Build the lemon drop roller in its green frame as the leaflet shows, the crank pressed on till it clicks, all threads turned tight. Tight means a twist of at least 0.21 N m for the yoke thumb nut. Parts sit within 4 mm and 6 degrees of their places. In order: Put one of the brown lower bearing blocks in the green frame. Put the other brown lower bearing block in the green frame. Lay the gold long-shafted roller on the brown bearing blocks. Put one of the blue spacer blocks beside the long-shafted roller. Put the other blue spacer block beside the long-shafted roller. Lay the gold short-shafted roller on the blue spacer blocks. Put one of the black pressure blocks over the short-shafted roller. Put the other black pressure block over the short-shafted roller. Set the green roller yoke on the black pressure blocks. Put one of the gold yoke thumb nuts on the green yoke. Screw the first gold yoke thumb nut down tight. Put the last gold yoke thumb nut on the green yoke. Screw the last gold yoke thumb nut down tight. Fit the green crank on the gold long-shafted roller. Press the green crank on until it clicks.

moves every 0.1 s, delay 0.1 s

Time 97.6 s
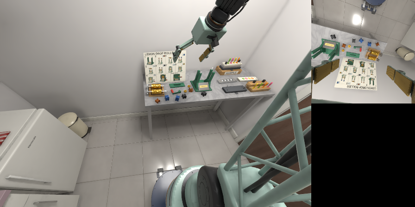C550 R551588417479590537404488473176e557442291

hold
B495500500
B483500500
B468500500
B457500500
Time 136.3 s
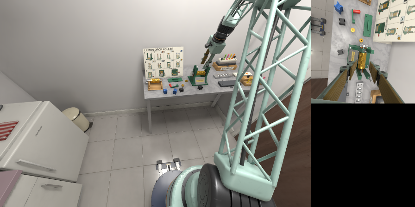C550 R610631482498596528492472595052e583485361

R475497467505516501500
R468505465505515501500
R464508466505513502500
R465510474505513503500
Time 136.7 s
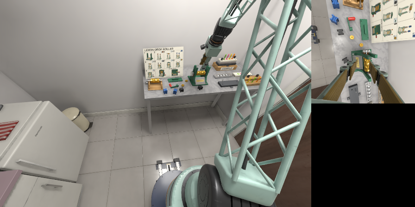C549 R598630468504593537514463592052e573472349

R470511481506513505500
R473512485507514506500
R474512487508513506500
R479509491506509505500
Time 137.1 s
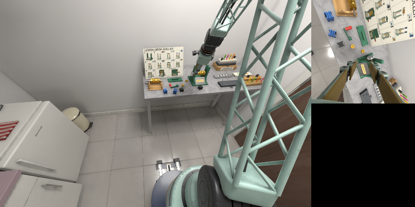C550 R585635459507588547535454582052e567469346

R486506494503505504500
R490505497501504503500
R488505497501503503500
R488504497502503503500
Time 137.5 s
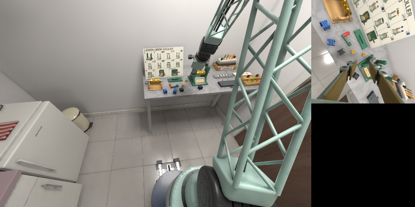C550 R580637457507586551544451576052e565469346

R489504496503503503500
R488505496503502503500
R482508494504504505500
R471514489506508509500
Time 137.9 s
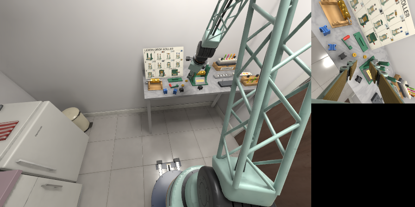C550 R574640455506583555550450571052e562469347

R464518486508510512500
R462519485509510513500
R463518485508510515500
R463518485507509516500
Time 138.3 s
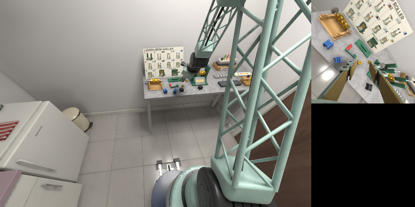C550 R559647449501577564568453556052e556473352

R465517486506508516500
R465518487505507517500
R466517487505506517500
R468517487505506518500
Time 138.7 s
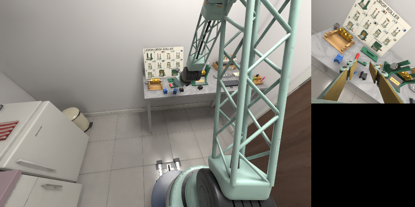C549 R544654443493570571585466542052e550480361

R469516488504506518500
R470515488503505518500
R473514490502504516500
R479511492502503514500
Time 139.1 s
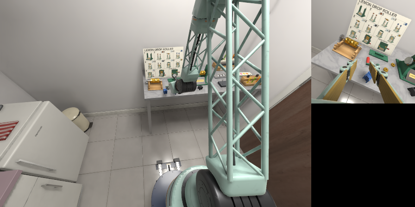C550 R531661437484563576594487531052e544490370

R484508494501502510500
R491506496501501507500
R495503498
hold
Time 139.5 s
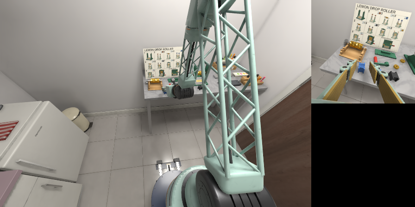C550 R525664434479560577596499527052e542496375

hold
hold
hold
hold
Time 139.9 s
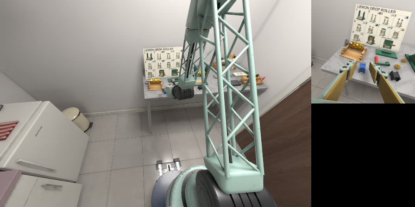C550 R525664434478559577596500528052e543496375

R500505502500500501497
R499509505
R498515508
R497517509
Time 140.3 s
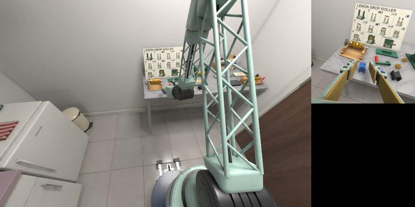C550 R524667436477559577596500528049e543500378

R498515508
R498509506
R499504502
hold
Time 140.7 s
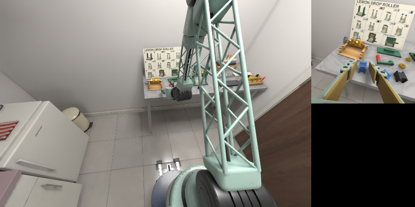C549 R523672439477559577596500528049e542505382

hold
hold
R500500500500500500470
hold
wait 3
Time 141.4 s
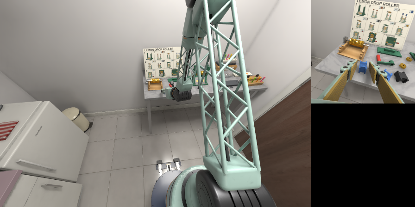C550 R523672439477559577596500528049e542505382

hold
hold
hold
hold
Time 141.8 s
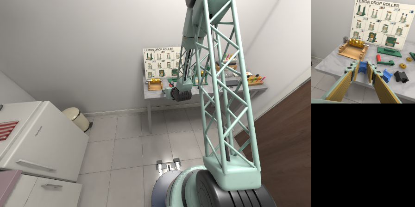C550 R523672439477559577596500528029e542505382

hold
R501494501
R502487501
R508479505499500501500
R516473510499501502500
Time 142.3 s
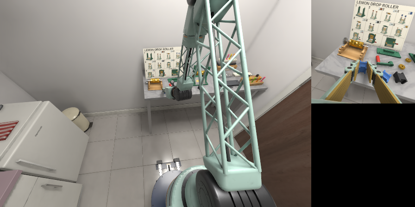C550 R524669439477559577596500528029e544499378

R526470516499501503500
R533469520500502504500
R536470523501503504500
R536470522501503503500
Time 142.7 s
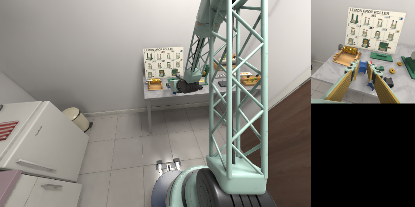C550 R536656447476559577597506525029e557488368

R536470522502503502500
R535471522502503501500
R535471522502503501500
R535470523
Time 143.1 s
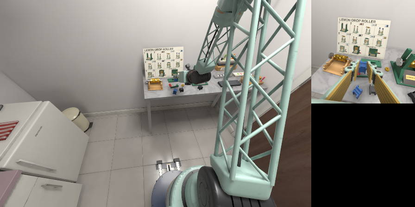C550 R551643457477557579597508522029e568480359

R536470522501502500500
R535470522502503499500
R536470522502503498500
R536471523501503497500
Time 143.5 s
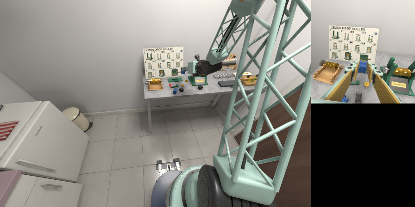C549 R567630466479556580598508520029e575475352

R537473523500502497500
R538477523500502497500
R539484525500503497500
R538491524501504497500
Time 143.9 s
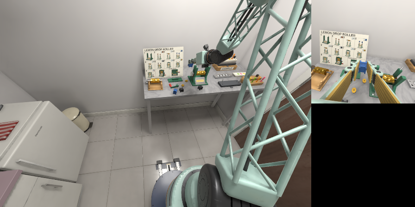C550 R583620477483557580598504518029e580472347

R532498520500504497500
R525504516500503497500
R516505511500502498500
R509505506500502498500
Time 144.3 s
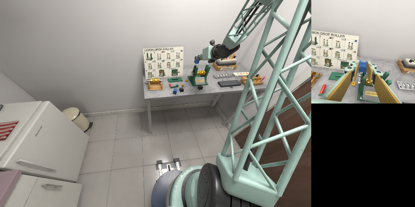C550 R596620485488559580599501514029e585476350

R503502502
hold
hold
hold
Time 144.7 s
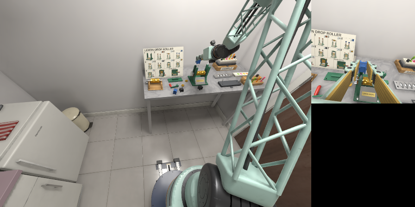C550 R597620486490559580599500513029e584476351

hold
hold
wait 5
R500504500499499500500
R500509500
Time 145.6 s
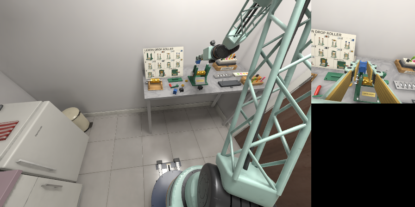C550 R597621486489560580599500513029e585476351

R501517500500500501500
R500522499
R500521500
R500519500
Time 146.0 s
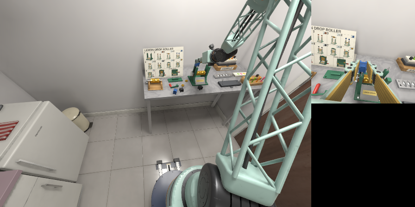C550 R597629486489559580599501514029e586481356

R500525500499500500500
R500533500
R500536500
R500532500
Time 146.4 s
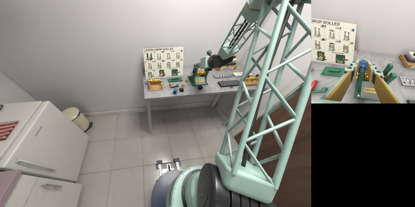C550 R597640486489560579599501514029e588486361

R500522500
R500512500
hold
R500501500
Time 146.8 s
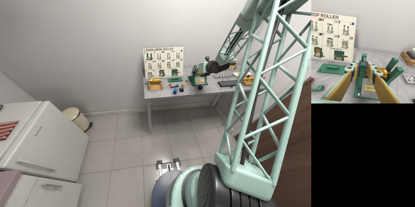C550 R597648486489559580599501514029e590493367

hold
hold
R500501500500500500513
hold
